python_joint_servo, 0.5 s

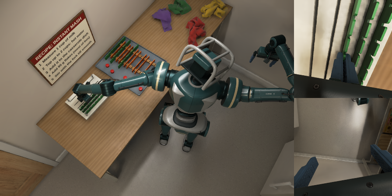R joints 6 116 17 117 124 -98 32, 313 -365 1161, 0 0 -100, 0 100 0, 110. L joints 70 130 -126 65 -47 54 -107, -114 723 852, 2 -1 -100, -38 -93 0, 3. Torso joints 400. Base. Camera -611 72 2379, 38 14 -91, 27 -96 -3
right.servo_j([0.113, 2.016, 0.302, 2.039, 2.161, -1.712, 0.555])
right.gripper.move(0.110)
left.servo_j([1.220, 2.271, -2.197, 1.131, -0.828, 0.940, -1.869])
left.gripper.move(0.003)
torso.move(0.400)
base.move(0.000, 0.000, 0.000)

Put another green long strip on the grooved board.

right.servo_j([0.114, 2.017, 0.303, 2.040, 2.162, -1.712, 0.557])
left.servo_j([1.211, 2.260, -2.213, 1.152, -0.845, 0.897, -1.840])
left.gripper.move(0.000)
